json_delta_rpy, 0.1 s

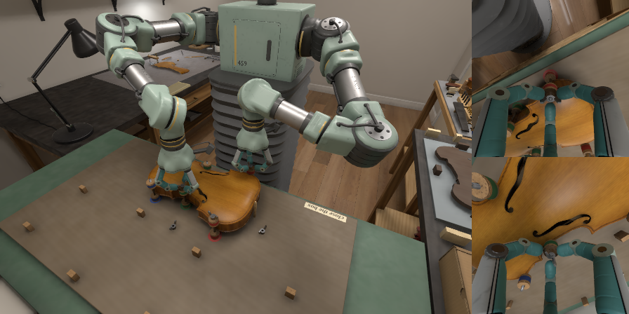R 511 -24 914, 0 0 -100, 96 30 0, 25, tips 0 -21 133, 17 10 133, -17 10 133. L 343 112 914, 0 0 -100, -4 100 0, 22, tips 0 19 133, 16 -9 133, -16 -10 133. Base. Camera 850 332 1392, -69 -37 -62, -47 88 0

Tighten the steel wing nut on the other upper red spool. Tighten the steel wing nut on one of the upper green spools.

{"right": {"grip": 0.11, "index": {"index_x": -2.2, "index_y": -0.6, "index_z": 0.2}, "middle": {"middle_x": 2.2, "middle_y": -0.7, "middle_z": 0.2}}, "left": {"grip": 0.11, "thumb": {"thumb_x": 0.0, "thumb_y": -2.0, "thumb_z": 0.0}, "index": {"index_x": 2.8, "index_y": -1.4, "index_z": 0.1}, "middle": {"middle_x": 0.6, "middle_y": 1.4, "middle_z": 0.0}}}
